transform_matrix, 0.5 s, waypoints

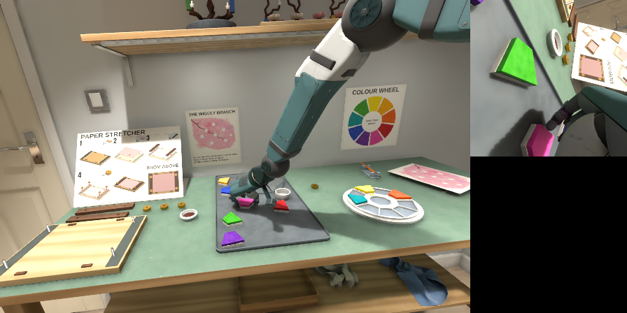R 749 36 23, 35 -42 -84, 76 64 0, 37, tips 15 11 125, 15 82 125, 6 43 74. Base. Camera 212 423 406, 79 -53 -31, -57 -82 -6
matrix: -0.540 0.765 0.351 0.749 0.641 0.644 -0.417 0.036 -0.546 0.000 -0.838 0.023; gripper: 0.037; thumb: 0.015 0.011 0.125; index: 0.015 0.082 0.125; middle: 0.006 0.043 0.074
base: 0.000 0.000 0.000

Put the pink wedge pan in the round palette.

matrix: -0.539 0.766 0.350 0.750 0.643 0.642 -0.417 0.036 -0.545 0.000 -0.839 0.023; gripper: 0.014; thumb: 0.016 0.018 0.124; index: 0.015 0.074 0.125; middle: 0.006 0.044 0.073
